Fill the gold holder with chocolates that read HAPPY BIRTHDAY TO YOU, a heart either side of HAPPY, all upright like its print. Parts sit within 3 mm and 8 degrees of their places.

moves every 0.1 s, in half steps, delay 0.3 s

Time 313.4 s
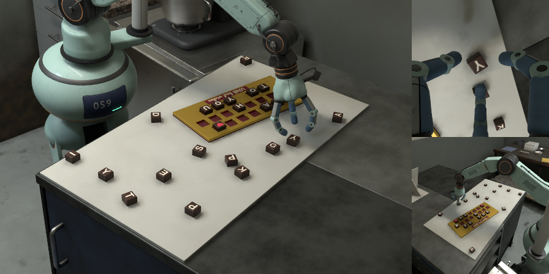C535 R561742618525596485495486401058t500463647i532519647m468519646e477648669

hold
R502514500t500513500i490494500m509494501
R502528498
R502526498t500513500i489494500m510494500
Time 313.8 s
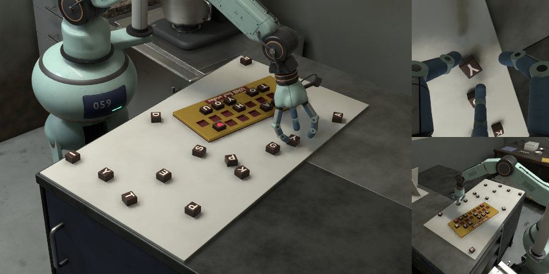C535 R562745616526595484494485401058t500463647i532519647m468519646e478649668

R500514500500502500500i495497500
R500506500t500504500i495497500m506497500
Rt500503498i496498498m504497498
R500502500t500505498i495497498m506496498
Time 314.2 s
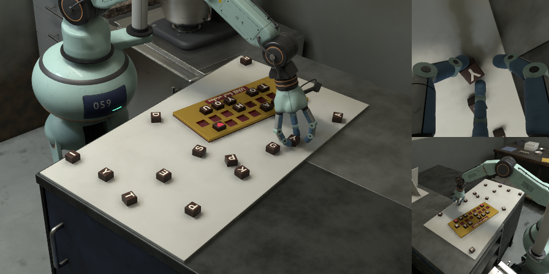C535 R562749616526595484494485401037t500475647i523513647m476514647e479652668

Rm505496497
Rt500506499i496498499m505495498
Rm505494498
R500498500
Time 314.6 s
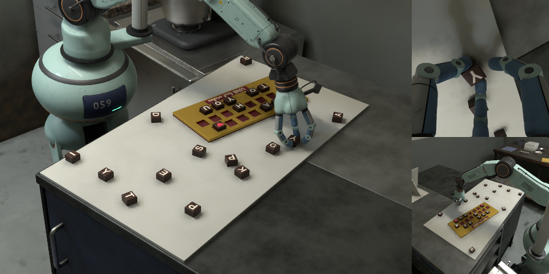C535 R562750616526595483493485401029t500478646i518510646m480513647e479652667

R500486500
R498470500500498500500
R490452505500490502500t500504498i502501500m503494498
R477444512502480504500t500503499i503501501m502495499
